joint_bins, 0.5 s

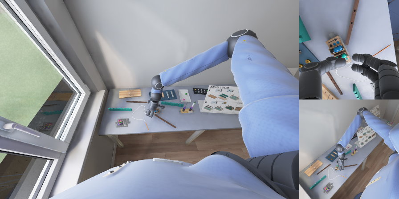R joints 91 28 -122 120 -56 -21 26, 589 -70 72, 12 9 -99, -86 50 -6, 14, tips 0 -19 159, 15 17 160, -15 18 160. Torso joints 719. Camera 132 -11 846, 61 -5 -79, -9 -100 0

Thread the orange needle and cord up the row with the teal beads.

133 114 118 130 133 132 24 23 128 128 128 128 128 128 128 128 128 132
